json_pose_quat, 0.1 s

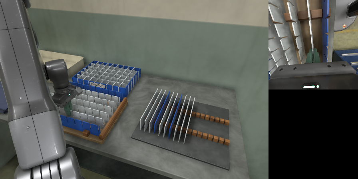R 416 265 69, 0 0 -100, -100 0 0, 2. Base. Camera -76 -238 630, 78 29 -56, 35 -94 0
{"arm": {"position": [0.416, 0.265, 0.069], "rotation": [0.000, 0.708, -0.706, 0.001], "gripper": 0.002}, "base": [0.000, 0.000, 0.000]}

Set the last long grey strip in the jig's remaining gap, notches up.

{"arm": {"position": [0.417, 0.265, 0.069], "gripper": 0.018}}
